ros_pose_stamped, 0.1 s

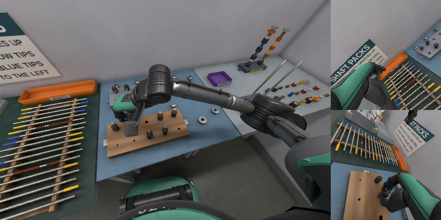R 386 61 70, 4 1 -100, 47 88 3, 15, tips 15 32 124, 24 63 125, 6 62 124, -10 42 56, -22 42 51. L 408 386 246, 0 0 -100, -100 0 0, 96, tips 15 12 123, 21 -106 124, 4 -106 125, -13 -107 122, -28 -104 102. Camera 165 -15 420, 57 -14 -81, -18 -98 4
right_pose: {position: {x: 0.3858, y: 0.0605, z: 0.0705}, orientation: {x: 0.245, y: 0.969, z: 0.010, w: 0.016}}
right_gripper: {position: 0.0154}
right_thumb: {thumb_x: 0.0150, thumb_y: 0.0322, thumb_z: 0.1239}
right_index: {index_x: 0.0239, index_y: 0.0628, index_z: 0.1252}
right_middle: {middle_x: 0.0059, middle_y: 0.0623, middle_z: 0.1244}
right_ring: {ring_x: -0.0098, ring_y: 0.0419, ring_z: 0.0558}
right_little: {little_x: -0.0221, little_y: 0.0418, little_z: 0.0508}
left_pose: {position: {x: 0.4081, y: 0.3858, z: 0.2465}, orientation: {x: 0.707, y: -0.707, z: 0.000, w: 0.000}}
left_gripper: {position: 0.0960}
left_thumb: {thumb_x: 0.0151, thumb_y: 0.0120, thumb_z: 0.1231}
left_index: {index_x: 0.0211, index_y: -0.1057, index_z: 0.1242}
left_middle: {middle_x: 0.0040, middle_y: -0.1062, middle_z: 0.1253}
left_ring: {ring_x: -0.0126, ring_y: -0.1069, ring_z: 0.1215}
left_little: {little_x: -0.0281, little_y: -0.1044, little_z: 0.1022}

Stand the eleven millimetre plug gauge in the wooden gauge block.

right_pose: {position: {x: 0.3867, y: 0.0604, z: 0.0675}, orientation: {x: 0.245, y: 0.969, z: 0.010, w: 0.018}}
right_gripper: {position: 0.0008}
right_thumb: {thumb_x: 0.0162, thumb_y: 0.0424, thumb_z: 0.1210}
right_index: {index_x: 0.0230, index_y: 0.0573, index_z: 0.1240}
right_middle: {middle_x: 0.0059, middle_y: 0.0586, middle_z: 0.1228}
right_ring: {ring_x: -0.0099, ring_y: 0.0421, ring_z: 0.0556}
right_little: {little_x: -0.0217, little_y: 0.0418, little_z: 0.0507}
left_pose: {position: {x: 0.4081, y: 0.3857, z: 0.2466}, orientation: {x: 0.707, y: -0.707, z: 0.000, w: 0.000}}
